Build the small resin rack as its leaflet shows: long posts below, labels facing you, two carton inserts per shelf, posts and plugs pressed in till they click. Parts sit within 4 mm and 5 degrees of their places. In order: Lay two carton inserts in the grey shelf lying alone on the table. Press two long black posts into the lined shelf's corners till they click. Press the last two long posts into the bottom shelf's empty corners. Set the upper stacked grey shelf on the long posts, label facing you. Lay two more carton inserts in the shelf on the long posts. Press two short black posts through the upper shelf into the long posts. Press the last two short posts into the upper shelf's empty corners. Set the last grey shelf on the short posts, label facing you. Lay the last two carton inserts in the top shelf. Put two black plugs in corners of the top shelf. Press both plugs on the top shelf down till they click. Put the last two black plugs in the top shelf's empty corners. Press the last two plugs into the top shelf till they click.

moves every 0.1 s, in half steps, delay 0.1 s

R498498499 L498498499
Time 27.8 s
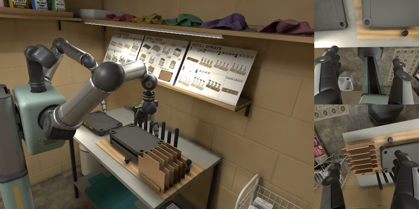C521 R495622492499600499438500579126t500425645i523574647m500574647r477574647e462541425 L417630567500600500562500422126t500576645i523426647m500426647r477426647e352542602

R502504492504494500500t500503500i500496500m500496500r500496500 L505504489497492496500t500496500i500504500m500504500r500504500
R507514481512484499500t500507500i500493500m500493500r500493500 L520514474494480490500t500493500i500507500m500507500r500507500
R513524471520472501500t500510500i500490500m500490500r500490500e496528437 L534524459488466485500t500490500i500510500m500510500r500510500
R518532460526464502500t500511500i500490500m500490500r500490500e495542421 L545532446483454480500t500489500i500511500m500511500r500511500
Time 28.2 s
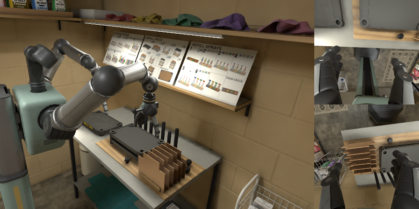C521 R497624490499600505431496573121t500429645i523568647m500568647r477568647e463543420 L421632563505600496570494429122t500571645i523431647m500431647r477431647e353544603

R520534456529460501500t500509500i500490500m500490500r500490500 L552534441482450478500t500490500i500511500m500511500r500511500
R522538457530460499500t500507500i500489500m500489500r500489500 L555536440480450477500t500492500i500511500m500511500r500511500
R525540459530460497500t500506499i500489499m500489499r500489499 L557538441478448478500t500494500i500511500m500511500r500511500e544536511
R528540463530460495500t500506499i500489499m500489499r500489499 L559538445476450477500t500494500i500511500m500511500r500511500e546536506
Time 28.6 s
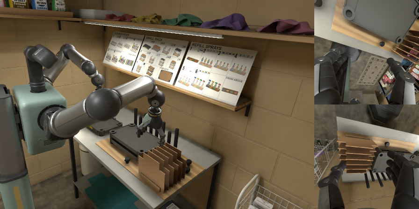C521 R502632481493596526413481546098t500439646i523556647m500556647r477556647e462556402 L433640550524596488588473462098t500560646i523445647m500445647r477445647e360551608

R531540466530462493500t500507500i500489500m500489500r500489500 L562538448473452478500t500494500i500511500m500511500r500511500e551544506
R532542467531462491500t500508499i500489500m500489500r500489500 L565542450470452480500t500492499i500511500m500511500r500511500e556550504
R536542469532462489500t500509499i500489500m500489500r500489500 L569542452467452481500t500491499i500511500m500511500r500511500
R535542471531464487500t500510500i500488500m500488500r500488500 L568540454467454481500t500490500i500512500m500512500r500512500
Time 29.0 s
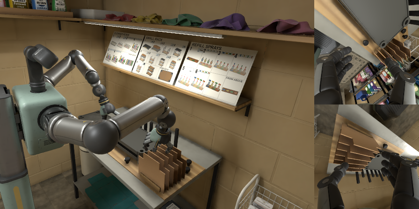C521 R509642474487588547403479514078t500447645i523543646m500543646r477543646e463576389 L448648538543588480590457503078t500553645i523458647m500458647r477458647e372560608

R534544472532464485500t500510500i500488500m500488500r500488500e501554485 L567540456467456481500t500490500i500512500m500512500r500512500
R533546470533466483500t500510500i500488500m500488500r500488500e497526492 L567542456465456480500t500490500i500512500m500512500r500512500
R532550467534468481500t500510500i500488500m500488500r500488500 L568542454463458481500t500490500i500512500m500512500r500512500
R528552467534470481500t500510500i500488500m500488500r500488500 L566540453459462484500t500490500i500512500m500512500r500512500e550586489
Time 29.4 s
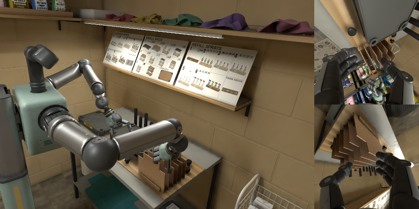C521 R517652467482575563402490484054t500457645i523529647m500529647r477529647e463588385 L464657528561576476576453544054t500543645i523471647m500471647r477471647e385574607

R523558463536470478500t500511500i500489500m500489500r500489500 L564542449456462485500t500489500i500511500m500511500r500511500e544596489
R519558458535474475500t500512500i500495500m500495500r500495500 L557540446456464485500t500488500i500506500m500506500r500506500e539604484
R512552459534478477500t500512500i500495500m500495500r500495500 L548538446458468486500t500488500i500505500m500505500r500505500e532602480
R506540465527482482500t500512500 L536530455464476486500t500487500e522584484
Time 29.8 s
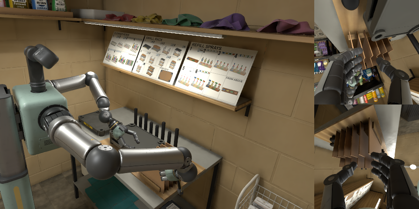C521 R523664459478559577408513463032t500469645i523519647m500519647r477519647e464595385 L478666516575560473555467577032t500531645i523482647m500482647r477482647e395594604

R500528478518488487500t500512500 L522520471476484490500i500501500m500501500r500501500e513560484
R496510491t500507498i500495499m500495499r500495499 Lt500492497i500505498m500505498r500505498
Rt500501500i500499500m500499500r500499500 Lt500498500i500500499m500500499r500500499
Rt500502500 Lt500497500
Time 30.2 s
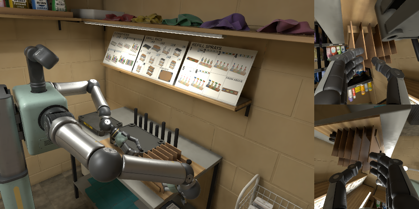C521 R524669455476552582412524459017t500480644i523515646m500515646r477515646e465598386 L483669511580552472545476586017t500520644i523485646m500485646r477485646e398606601

Rt500503500i500499500m500499500r500499500 Lt500494499i500502500m500502500r500502500
Rt500511496i500495498m500495498r500495498 Lt500487495i500506498m500506498r500506498
Rt500502500i500501500m500501500r500501500 Lt500499501i500499501m500499501r500499501
L496498498t500502501i500497501m500497501r500497501
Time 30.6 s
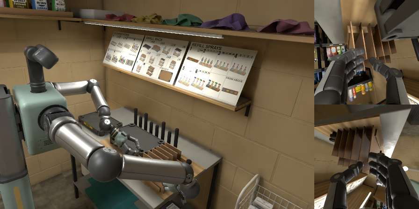C521 R524669455476552582412524459010t500485643i523512646m500512646r477512646e465598386 L483669511580552472545476586007t500513643i523488645m500488645r477488645e398606601

Ri500504501m500504501r500504501
R494496499 Lt500503501
hold
hold
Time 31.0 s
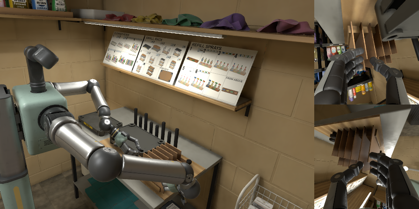C521 R524669455476552582412524459015t500483644i523515646m500516646r477516646e465598386 L483669510580552472545476586015t500517645i523484647m500484647r477484647e398606601

R489502512500498500500
R485508526
R480514530
R478516531
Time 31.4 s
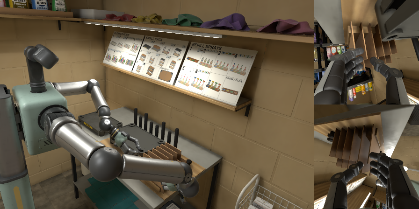C521 R523671459475552582413524458015t500483645i523516646m500516646r477516646e466598386 L483669510580552472545476586015t500517645i523484647m500484647r477484647e398606601

R476516526e496534494
R477516520e496556496
R475512519e494574499
R471518512499500502500e491568500
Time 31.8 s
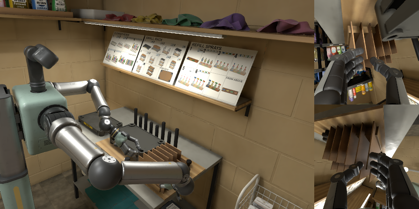C521 R520675465475552582413524458015t500483645i523516646m500516646r477516646e465605386 L483669510580552472545476586015t500517645i523484647m500484647r477484647e398606601

R482506509e497530501
hold
hold
hold
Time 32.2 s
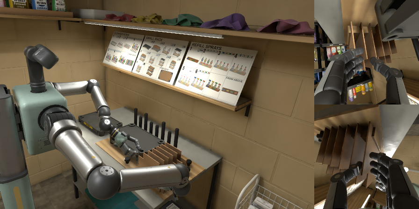C521 R517677466475552582412524458015t500483645i523516646m500516646r477516646e464615386 L483669510580552472545476586015t500517645i523484647m500484647r477484647e398606601

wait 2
Rt500503500i500497500m500497500r500497500
Rt500504500i500496500m500496500r500496500
Ri500496500m500496500r500496500
Rt500504500i500495500m500495500r500495500
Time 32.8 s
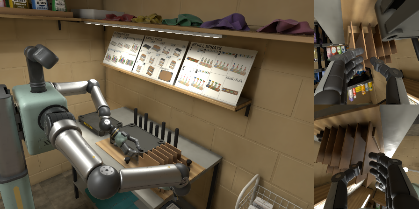C521 R517677466475552582413524458010t500485645i523513646m500513646r477513646e464614386 L483669510580552472545476586015t500517645i523484647m500484647r477484647e398606601

Rt500504500i500496500m500496500r500496500
Rt500504500i500495500m500495500r500495500
Rt500504500i500495500m500495500r500495500
Rt500499500i500495500m500498500r500499500
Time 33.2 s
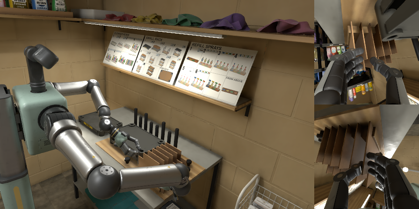C521 R517677466475552582413524458003t500488645i523509647m500509647r477509647e464614386 L483669510580552472545476586015t500517645i523484647m500484647r477484647e398606601

Rt500504498i500499499m500499499r500499499
Rt500510496i500497498m500496498r500496498
Rt500516493i500494497m500494497r500493497
Rt500516493i500493497m500493497r500492497
R494484499500498500500t500515493i500492497m500492497
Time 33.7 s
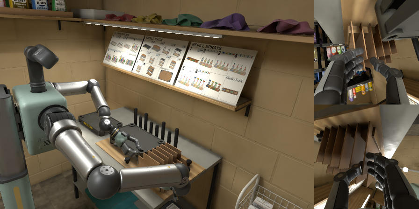C521 R517677466475552582413524458001t500489645i523508647m500508646r477508646e464614386 L483669510580552472546476586015t500517645i523484647m500484647r477484647e398606601

R494462499r500491497
R504458496497500501500e505444498
R507476495495496502500
R492486503496486504500
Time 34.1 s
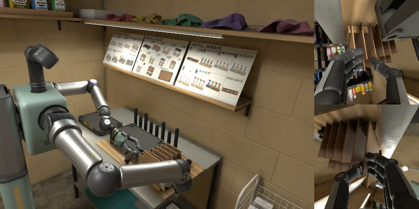C521 R518672466474553581413523457000t500490645i523508646m500508646r477508647e465608385 L483669510580552472546476586015t500517645i523484647m500484647r477484647e398606601

R487490504495484506500
R491496504495484506500
R498492504492482507500e537452555
R500490504488478510500e544452576
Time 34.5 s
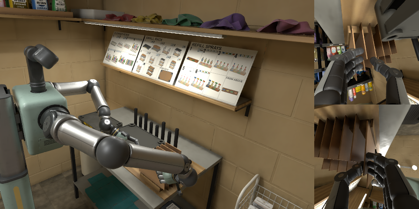C521 R517670466462555575418517446000t500490644i523508646m500508646r477508647e471590393 L483669511580552472545476586015t500517645i523484647m500484647r477484647e398606601

R499488506487472512500
R499488506487472512500
R497476505487472512500t500512494i500491496m500491496r500491495
R496460503487472512500
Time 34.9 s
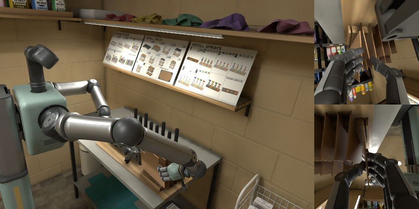C521 R517668467444557560429504430000t500492644i523508647m500508647r477508647e481581410 L483669511580552472545476586015t500517645i523484647m500484647r477484647e398606601

R487454482489482508500
R475452456
R467452436
R466454434 L499498497
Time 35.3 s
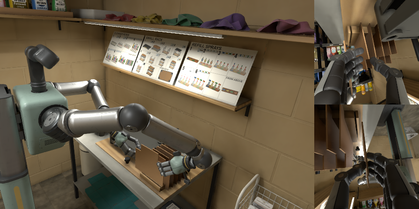C521 R515660463433557548439495421000t500492643i523508647m500508647r477508646e482573419 L483669511580552472546476586015t500517645i523484647m500484647r477484647e398606601

R474468453 L518504496498500499500
R486482475 L538514495
R494492490 L539520489
L530520481498500499500
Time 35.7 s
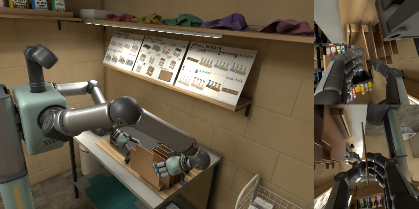C521 R510653452434557548439495421000t500492643i523508647m500508647r477508646e477566414 L487670509581552472545476586015t500517645i523484647m500484647r477484647e399608599

L521518477
Rt500511495r500491496 L517518479
L511510488
L503502495
